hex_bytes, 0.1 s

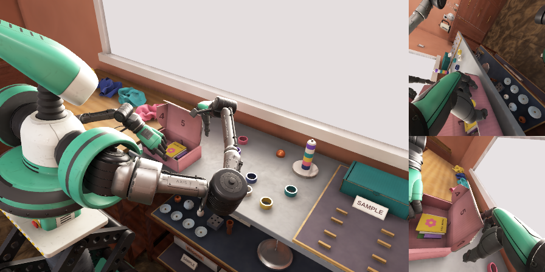R -6 627 1014, -12 95 27, -37 -30 88, 61, tips 16 -5 125, 15 99 125, 6 44 75, -10 40 66, -21 39 59. L -180 744 958, 26 92 28, -76 1 65, 36, tips 16 -12 124, 15 -81 126, 6 -44 74, -10 -40 66, -21 -39 60. Base. Camera 1590, 0 56 83, 100 0 0

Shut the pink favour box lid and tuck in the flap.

7F08097FD8008097E95E68008008008008008008008008008008008008008008007957FB8277FE7FC7F99EB800800800800800800800800800800800800800800800800800800
